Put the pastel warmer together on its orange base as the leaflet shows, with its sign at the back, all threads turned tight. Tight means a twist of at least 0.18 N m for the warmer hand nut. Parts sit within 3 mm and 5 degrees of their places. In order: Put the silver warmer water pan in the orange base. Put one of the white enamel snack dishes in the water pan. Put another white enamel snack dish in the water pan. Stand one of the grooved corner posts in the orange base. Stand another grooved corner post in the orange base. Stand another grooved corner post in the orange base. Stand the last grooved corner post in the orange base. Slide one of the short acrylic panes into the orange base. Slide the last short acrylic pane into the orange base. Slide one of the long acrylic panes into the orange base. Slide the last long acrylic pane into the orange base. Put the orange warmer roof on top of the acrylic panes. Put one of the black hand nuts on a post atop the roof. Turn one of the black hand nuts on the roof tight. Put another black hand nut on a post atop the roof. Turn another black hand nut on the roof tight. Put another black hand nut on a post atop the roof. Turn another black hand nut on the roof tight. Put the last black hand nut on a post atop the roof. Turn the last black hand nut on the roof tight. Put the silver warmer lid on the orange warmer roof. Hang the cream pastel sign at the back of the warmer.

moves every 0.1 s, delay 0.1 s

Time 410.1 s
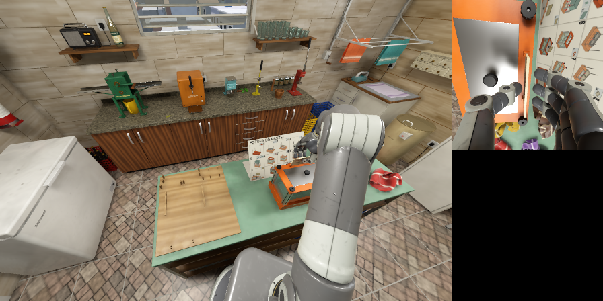C546 R609665393496599511476489596019t500478676i530520678m500520678r470521678e564555310

R499473499t500496500i500504500m500504500r500504500
R497463494499500500500t500488500i500512500m500512500r500512500
R495460487498500500500t500485500i500515500m500514500r500514500
R490466476497500499500
R485475464496500499500i500506500m500506500
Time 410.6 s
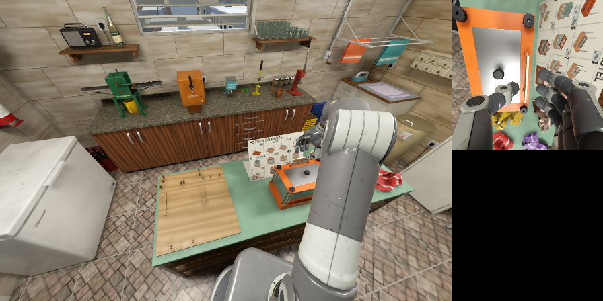C546 R607649389497599510476490597041t500467676i530532678m500532678r470532679e560546301

R481481456496500499500
R480485454495500499500
R482488457495500499500
R485490463495500499500
R488492471496500499500
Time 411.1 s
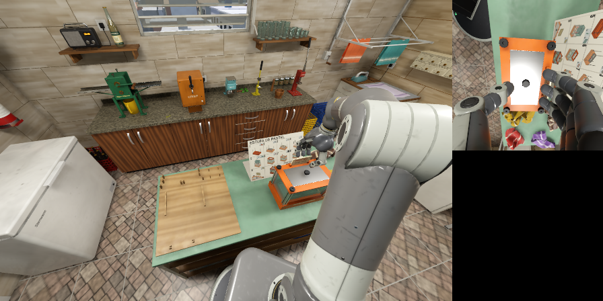C546 R597639367499600504476496597050t500462676i530535678m500535678r470535679e553534282

R491495479497500500500
R495498489
R499500497498500500500
hold
hold
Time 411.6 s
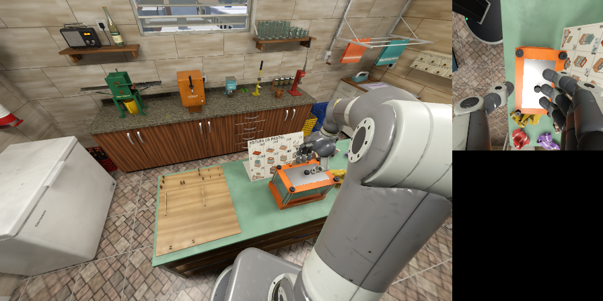C546 R594638359500600500476500597050t500462676i530535678m500535678r470535679e551532278

hold
hold
hold
hold
hold
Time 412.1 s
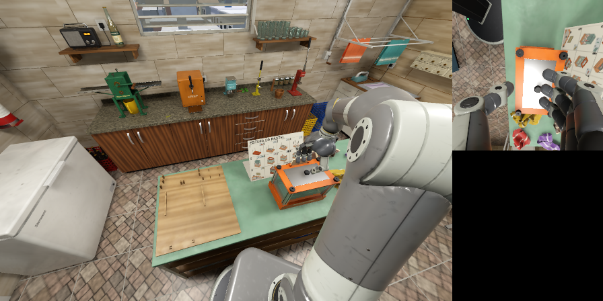C546 R594638359500600500476500597050t500462676i530535678m500535678r470535679e552532278

hold
hold
hold
hold
hold
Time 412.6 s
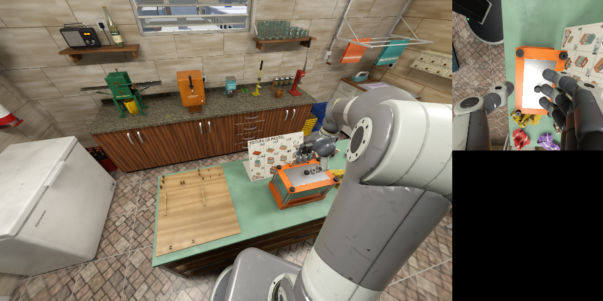C546 R594638359500600500476500597050t500462676i530535678m500535678r470535679e552532278

done
